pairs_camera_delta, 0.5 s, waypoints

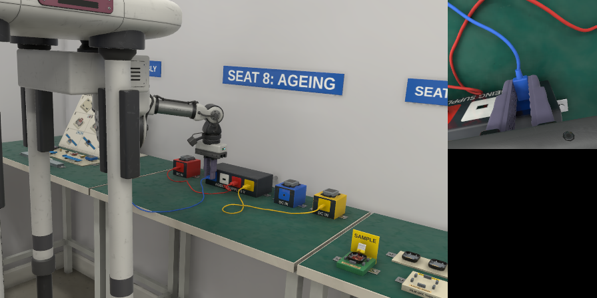R -51 94 1593, -5 98 21, -79 -17 59, 16. Base. Camera 466, 5 -98 -21

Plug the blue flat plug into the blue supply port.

position x=+0 y=-1 z=-2 rotation rx=-0.4 ry=-0.1 rz=+0.3 grip=+14 | base forward=+0 left=+0 turn_left=+0.0
